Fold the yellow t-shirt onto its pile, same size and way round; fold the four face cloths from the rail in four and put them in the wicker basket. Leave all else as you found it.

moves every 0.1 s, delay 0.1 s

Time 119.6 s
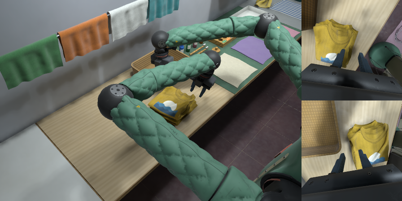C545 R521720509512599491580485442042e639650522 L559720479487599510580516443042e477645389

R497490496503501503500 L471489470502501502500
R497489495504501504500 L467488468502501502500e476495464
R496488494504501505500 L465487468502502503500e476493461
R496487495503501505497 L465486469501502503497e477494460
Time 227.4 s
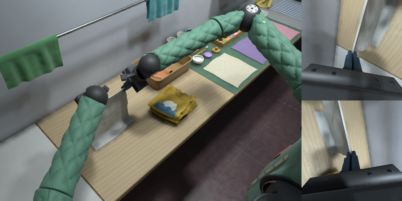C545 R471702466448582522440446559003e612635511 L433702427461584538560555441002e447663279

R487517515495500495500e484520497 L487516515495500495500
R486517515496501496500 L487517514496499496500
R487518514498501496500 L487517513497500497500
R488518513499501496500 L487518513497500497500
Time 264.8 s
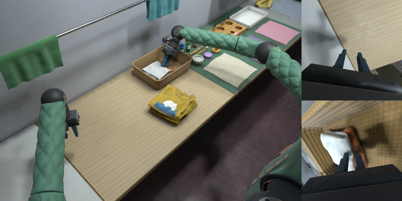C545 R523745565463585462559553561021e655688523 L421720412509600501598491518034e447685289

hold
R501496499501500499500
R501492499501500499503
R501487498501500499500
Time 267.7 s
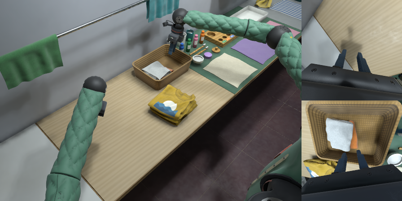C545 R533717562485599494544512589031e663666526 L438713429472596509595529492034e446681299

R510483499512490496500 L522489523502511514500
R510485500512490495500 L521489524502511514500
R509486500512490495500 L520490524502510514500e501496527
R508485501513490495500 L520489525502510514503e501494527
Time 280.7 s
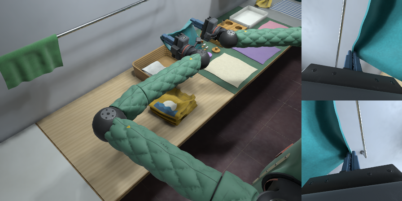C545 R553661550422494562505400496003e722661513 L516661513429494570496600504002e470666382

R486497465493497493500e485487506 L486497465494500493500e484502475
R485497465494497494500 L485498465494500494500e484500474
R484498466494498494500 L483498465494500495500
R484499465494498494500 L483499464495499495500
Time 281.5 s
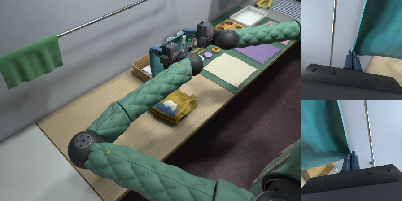C545 R540660523418517555488401512003e709652518 L503661485430517569513598488002e456666358

R480498467495497495500 L480499467495500495500
R479500467495497495500 L479500467494500495500
R478500469495498495500 L478500468495500495500
R477501469496499496500e461487507 L477501469496500495500e490501464
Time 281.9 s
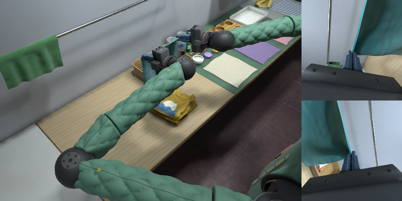C545 R531661510418526551481404519003e698646520 L494661471431527567519596481002e451666343

R477501470496500496500 L476501469496499496500
R477501469496499496500 L476501468496499496500
R477501469496499496500 L476503469496500496500
R477502470496499496500e459491502 L476502470496500496500
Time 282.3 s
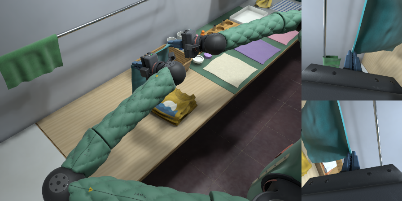C545 R522662498419534548475406524003e683641522 L484662459433535565525594476002e447666327

R476503470496500496500e457490501 L475502470496500496500e497501460
R476503470496499496500e457491500 L476502469497500496500e496500460
R476503471496499497500e458493499 L476502470497500496500
R477503471496499497500e458493497 L476504470496500496500
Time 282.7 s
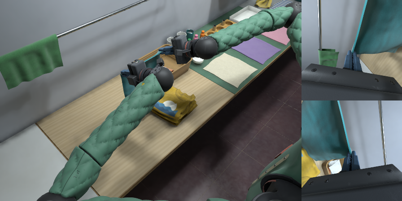C545 R511663486421541545470409529003e667637523 L474663447435542564530591471002e445666309

R477505471496500496500 L476506471495500496500
R477506471496500495500 L476506471495500496500
R477510472495501495500 L477508472495500496500
R478512473495501495500e457498493 L478511473496500495500
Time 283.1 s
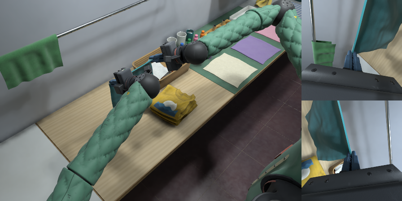C545 R501666474423548542465413534003e650633521 L464666435438549561535587466002e445666293

R478514474496501495500e457499492 L478515474496500495500
R479515474496501495500e457502491 L478517474495500495500
R480517476496501495500e461506492 L479518475495499496500
R480519477496500495500e462508491 L480519477495499496500
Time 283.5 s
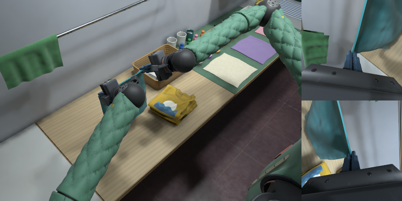C545 R491673463428556541459418540003e633632518 L454673424441557558541582460002e447668278

R483518481496501496500e467508492 L483518480496500496500
R486516483497501497500 L485515483497500496500
R490511487498500498500 L490510487498500498500
R495507492498500498500 L495506492498500499500
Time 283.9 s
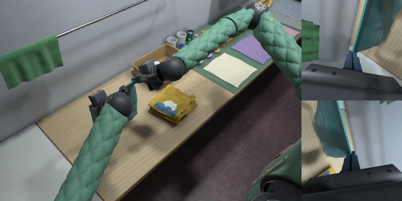C545 R484681455431561539455422544003e620633514 L446681416445563555545578457002e450669266

R499502497
hold
hold
hold
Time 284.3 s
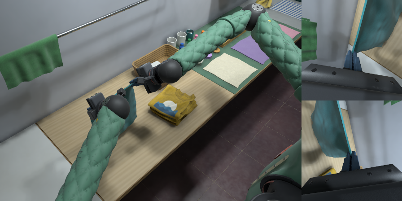C545 R483682454432563538454423545003e617634513 L445682415445564554546577456002e451669264

hold
hold
R502499501
R503499502 L503498501
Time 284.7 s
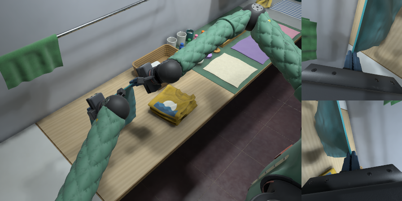C545 R483682453432563538454423545003e617634513 L445682415445564554546577456002e451669264

hold
L502498501
hold
hold
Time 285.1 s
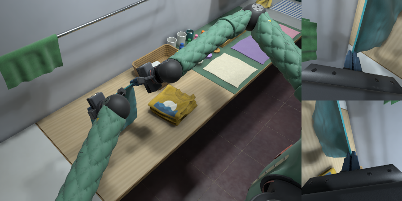C545 R483682454432563538454423545003e617635513 L446682415445564554546577456002e451669264

hold
hold
hold
hold
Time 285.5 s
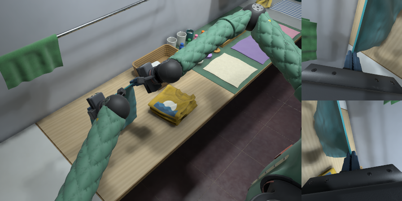C545 R483682454432563538454423545003e617635513 L445682415445564554546577456002e451669264

hold
hold
hold
hold
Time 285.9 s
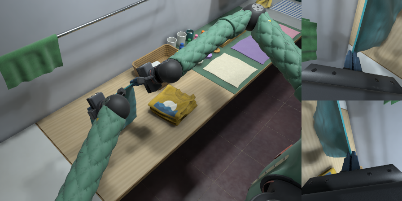C545 R483682454432563538454423545003e617635513 L445682415445564554546577456002e451669264

hold
hold
hold
R501501501499500499500 L501501501499500499500
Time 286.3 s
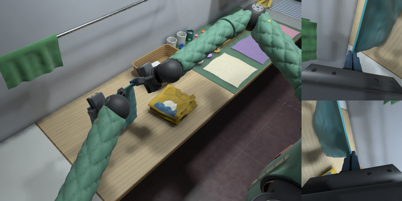C545 R483682454432563538454423545003e617635513 L445682415445564554546577456002e451669264

R500503502498500498500 L500504502498500498500
R498508503497500497500 L498508504496500496500
R496512505495500495500 L495512505495500495500
R494516507493500494500 L494516507493500494500
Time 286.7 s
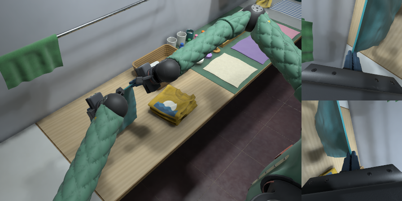C545 R482685455434566536452426547003e617636513 L444685416448568551549573453002e450670266

R493517508493500493500 L492518509493500493500
R492519509493500493500e491512499 L491517511493500493500e494502520
R490518511494500494500e490512498 L490517511494500494500
R489516511495500495500e490511498 L490515512495500495500
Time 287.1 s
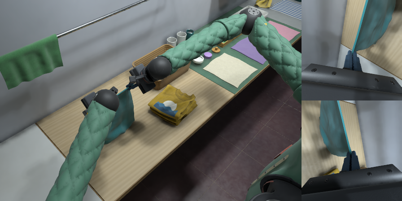C545 R478693459441575529445436554003e615640514 L440693420454577545555564446002e449671272

R489515512495500495500 L489516513495500495500
R489514513495500496500 L488514513495500496500
R488515515495500496500 L487515514495500496500
R487515515496500496500 L487514514496500496500
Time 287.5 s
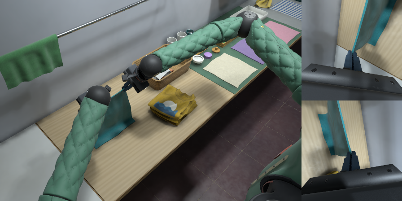C545 R472700464446581524441444558003e612643513 L435700426460583539559556442002e447672279

R487514514496500496500 L488514514496500496500
R487515513496500496500 L488514513496500496500
R488515513496500496500 L488515513496500496500
R489515513497500496500e484512494 L488515513496500496500
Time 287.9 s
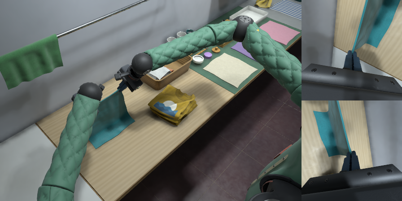C545 R466707470451585519438451561003e609648512 L429707431465587534563548439002e446674286

R489515513498501496500 L489515513497500497500
R489516513499501496500 L489516513497500498500
R489518512499501496500 L488517512498500498500
R489517513499501496500 L489517512498500498500
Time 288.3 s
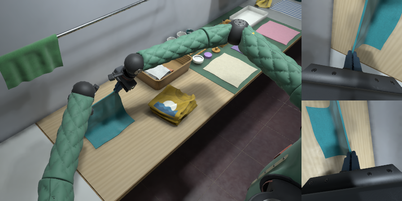C545 R461714475457589517435456563003e604651510 L423715437469590530565543437002e446676293

R489517513499501496500 L489516512497500498500e500507522
R491516510499501496500 L491515511497500498500e500505523
R492513509499501497500 L492512509498500498500
R495508506499501498500 L495508506
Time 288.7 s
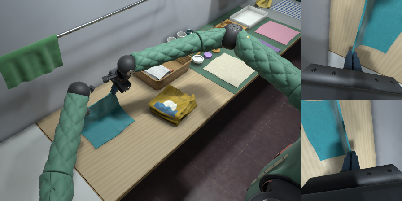C545 R456722480462591516434461564003e599656508 L418722442473592527566538435002e446678300

R497504503 L498504504499500499500
R500501502
L501499500
L501498500
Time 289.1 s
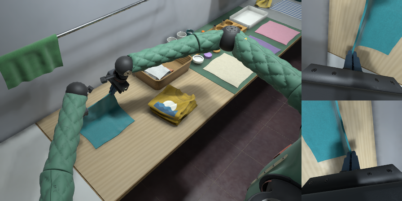C545 R454724482463592516434462565003e596657507 L417724443474593526566537435002e446679303

hold
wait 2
R502498499
R503499498501500500500 L503499499501500501500
R505500497503501500500 L505500497502500502500
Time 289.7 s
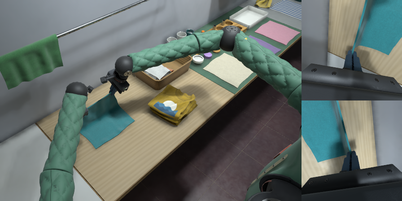C545 R454724482463592516434462565003e597658507 L417724443474593526566537435002e446679303

R509502495505501501500 L508502495503500504500
R511504493507502502500e497499498 L511503493505500505500
R514507490508502502500e497499498 L514506492505500505500
R515509488508502502500e497500498 L515508490505500505500
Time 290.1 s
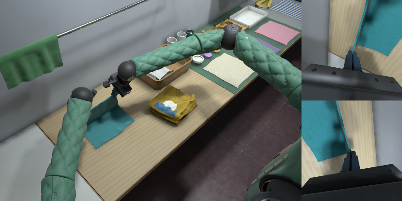C545 R458726479462589524436456563003e597656507 L420726441468590531564545437002e446681298

R515510489507502502500 L516510490505500505500
R515512489506502502500 L515512489505500504500
R515512489506501502500 L515512490504500504500
R515512489506501503500 L515512490504500504500
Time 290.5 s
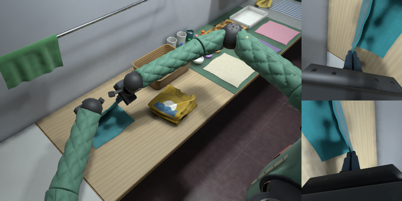C545 R464731475460585533439448560003e598655508 L426731437463585537561553441002e447684290

R514512490506502503500 L515513489504500505500
R514513490506502503500 L514513489504500505500
R513513489506501503500 L514514490504500504500e503509491
R513514488505501502500 L513514490504500503500e503508492
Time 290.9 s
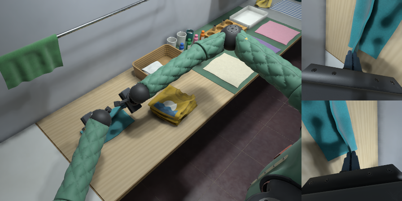C545 R469737470457580541442441556003e598657508 L431737432457580541557560444002e448687284

R513514489504501502500 L513513490503500503500
R513515488503501502500 L513515489502500503500
R513515490503501502500e494512497 L513514489503500503500
R512515490503501502500e494511497 L512515489503500503500
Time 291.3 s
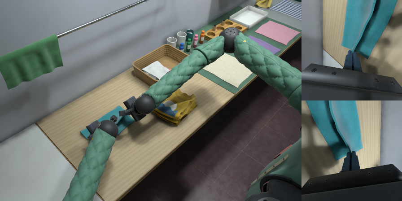C545 R474744466456577546445436554003e598660508 L436744428454577545555564446002e450690279

R510513490503501503500e494512497 L510513490503500503500
R509512491503500502500 L509513491
R507508494503500501500 L507508494501500501500
R505505497 L505504497501500501500
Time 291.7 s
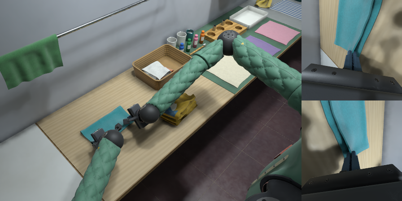C545 R477749462454574550447432551003e596664507 L440750424452574547553567449002e451693274

L503501499
hold
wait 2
R501498500500500501510 L502497500500500501510
R501498500500501502512 L502497499500500501513
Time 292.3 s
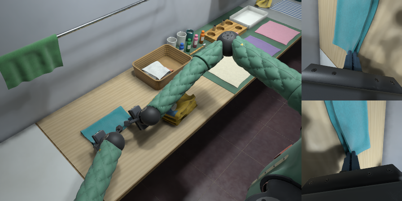C545 R478751461454573550447432551003e596665507 L441751423451573548553568449002e452694273

hold
L501498500
hold
hold
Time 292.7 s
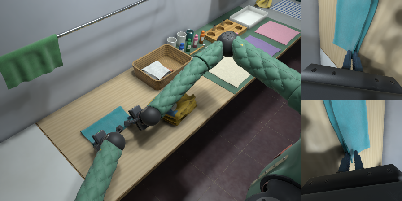C545 R478751461453573551448431551015e596665507 L441750423451573547552568449015e452694273

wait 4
R504498497 L504498497
R507497494 L507497494
R512495489 L512494489
R515491487499500500503 L515491486500500500503
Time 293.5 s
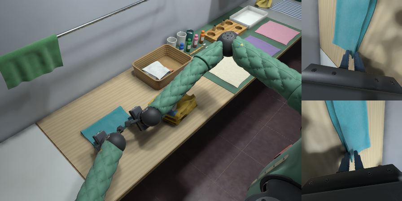C545 R479750460453573551448431551015e596665507 L442750422451573548552568449015e452694272

R514484490496503498500e500494500 L512486490498496497500e500500496
R510477498494508496500 L507481497496492494505e495494515
R507471503492510495500 L504477504494489493500
R508470506491510495506 L502476507493489493503
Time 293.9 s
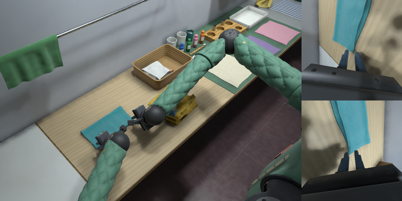C545 R484744457458576550450435557018e598662508 L446745418452576543558565450020e452692271

R509467509491510495500e505487502 L503476509493488492500
R510470509491511495500e505488502 L503478510494488491500
R510475510490512496500 L504483510496487492500
R510483510490513497503 L503490510497487493500
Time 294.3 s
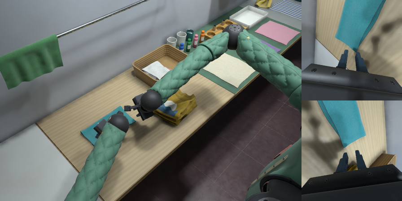C545 R487732460471585544455447572024e601656509 L447737422455585528572553456023e449689282

R509487512490513498500 L502493511498487493500
R509487513490513498500 L502493512499487493503
R510487515490513498500 L502493512499487493500
R510488514491513499503 L503493512499487494500
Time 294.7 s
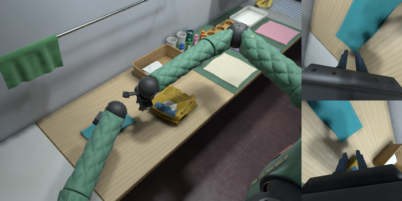C545 R490727465481591536468460586027e606656512 L447734426460590518584544469023e448689292

R510489516491513499500 L502493512499486494500
R510489517490513499500 L503495513499486493500
R510490517490513499500 L503496514499487493500e501503529
R511492518490513498503 L503495515499487494500e501502528
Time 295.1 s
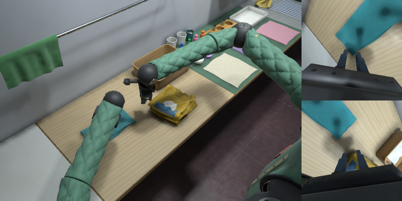C545 R494722471489596526484473595030e612658515 L448732431466594509593535486026e447690302

R511492517490513499500 L504495515499487494503
R511493517490513499500e510507504 L505496514499487494500
R511493516491513499500 L506497515499487494500
R511494516491513498503 L506497515500487493500
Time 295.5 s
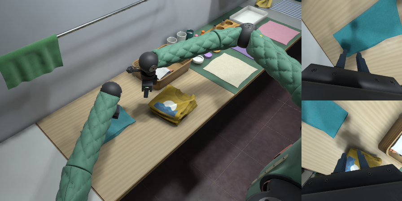C545 R498719479495599513502487599033e619660517 L449731438474597502597526504029e448691312

R511496516490513498500 L508498515499487493500
R511497514490513499500 L509498516499487494500
R511498514491513501500 L511499517500486496500
R511498513492513502503 L513500518500486497500
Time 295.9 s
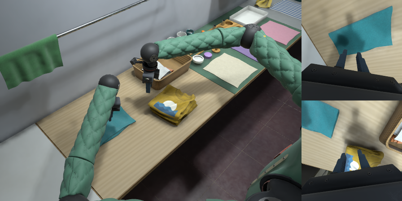C545 R502718485498600500521500598036e625662520 L451730444484599497596517522029e449693321

R510499513492513503500 L514504519500486499500
R510499513492514504500e516512504 L515508522500486499500
R509500513492514505500e518512504 L516512524501486500500
R509499512493514505500e517511504 L517514525501487500503
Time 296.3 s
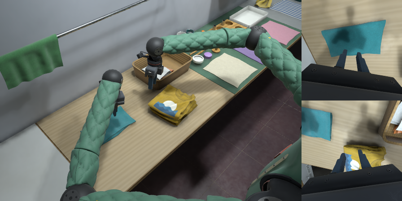C545 R505718491494599489539513591039e634666522 L456732452488599494590514541029e452696331

R509502511493513504500e516512503 L518517524501487500500e512514532
R508501510493512504503 L517517523500488500500e513511531
R507500510494511504500 L517515523501488500500e514509530
R507503509495511503504 L518519521501489500500e514514529
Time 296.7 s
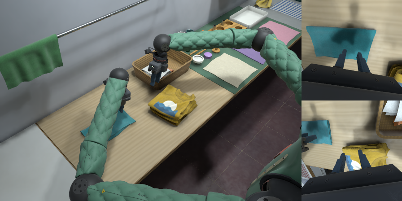C545 R509719496484597481554525580039e643669524 L463739463489599493581513557032e456700342

R506501508495510503500 L516516520501490499500
R505501506495509503500 L514513517500492499500
R504501504497506502500 L510509512500494500500
R502500502498503501500 L506504507
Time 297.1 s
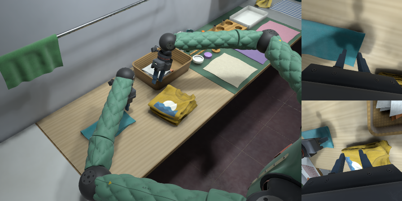C545 R511720500477594476564533570043e650672525 L470747472491599491572512569032e460705351

L502501502501498500500
R500498499500501500500
hold
hold
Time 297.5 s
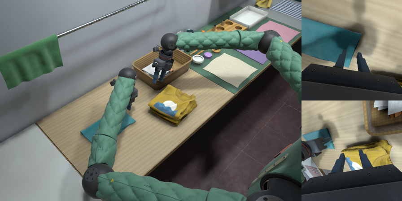C545 R512721501476594475566535567043e651673525 L471748474491599491569512571032e461706353

hold
hold
R499499498 L500498498
R499499497 L499498497
hold
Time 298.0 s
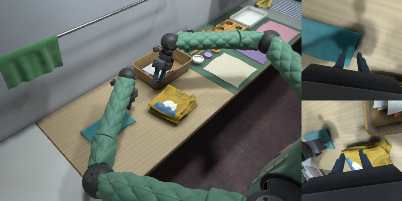C545 R512721501476594476566535567043e651673525 L471748474491599492569512571032e461706353

hold
hold
L501500499
L500501499
L500503499
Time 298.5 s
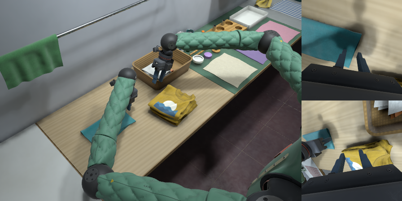C545 R512721500476594476566535567043e651673525 L471749474491599492569512571032e461706353

L500504498
L501505498
L501505498
L501505499
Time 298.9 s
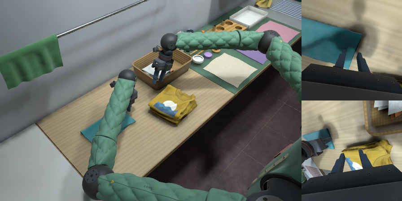C545 R511721500476594476566535567043e651673525 L471751473491599492569512571032e462707353

L501505499
L501505499
L500505499
L500503498
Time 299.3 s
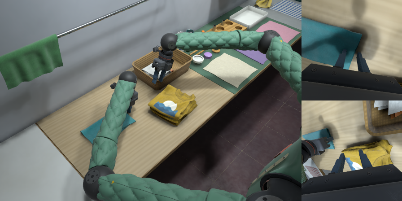C545 R511721500476594476566535567043e651673525 L471754474491599491569512571032e462709352

L501502498500500499500
hold
L500500499500500500495
L499500498
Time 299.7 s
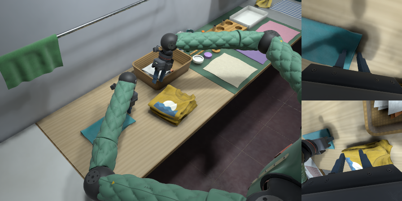C545 R512721500476594476566535567043e651673525 L471754473492599491569512571033e462709352

L499500497499500501490
L498500497
L499500497499500502494
L498500496498500502500
